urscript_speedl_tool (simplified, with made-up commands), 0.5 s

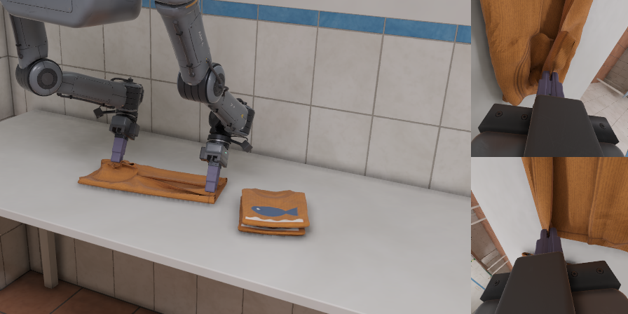R -42 717 1536, -13 83 -54, 21 56 81, 4. L -332 692 1672, -14 83 -54, -20 -56 -81, 3. Base. Camera 1552, 1 37 93, 100 -4 0

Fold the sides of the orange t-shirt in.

right: speedl(in_tool([0.000, 0.006, 0.006, 0.03, 0.00, 0.00]), a=5)
right: rq_move(255)
left: speedl(in_tool([0.000, -0.019, 0.018, -0.03, 0.00, 0.00]), a=5)
left: rq_move(255)
set_base([0.000, 0.000, 0.000])
